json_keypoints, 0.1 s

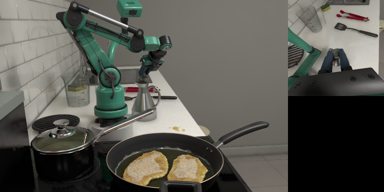R 96 171 179, -46 61 -64, 80 60 0, 15. Camera 202 -867 368, -10 96 -26, 99 10 -2
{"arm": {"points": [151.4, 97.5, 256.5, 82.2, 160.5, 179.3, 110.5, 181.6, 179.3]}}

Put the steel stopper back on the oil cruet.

{"arm": {"points": [148.6, 95.5, 246.3, 86.1, 163.6, 169.1, 102.4, 175.6, 169.2]}}
